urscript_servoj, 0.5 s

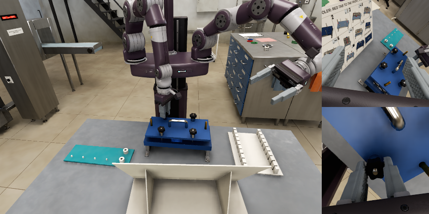R joints -34 22 45 102 -1 11 158, 316 -15 146, 0 0 -100, 84 -54 0, 28. L joints 41 52 6 70 -123 -92 -115, 513 329 372, 27 -88 -40, -87 -40 29, 94. Torso joints 848. Base. Camera 1075 39 651, -85 -8 -52, -7 100 -4
servoj([-0.6004, 0.3823, 0.7871, 1.7747, -0.0223, 0.1942, 2.7592]) # right
rq_move(178) # right
servoj([0.7078, 0.9154, 0.0964, 1.2181, -2.1450, -1.6141, -2.0119]) # left
rq_move(1) # left
set_torso([0.848])
set_base([0.000, 0.000, 0.0000])

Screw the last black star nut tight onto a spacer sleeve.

servoj([-0.6022, 0.3742, 0.7904, 1.7809, -0.0137, 0.1849, 2.8267]) # right
rq_move(255) # right
servoj([0.7084, 0.9151, 0.0967, 1.2186, -2.1453, -1.6142, -2.0127]) # left
set_base([0.000, 0.000, -0.0001])
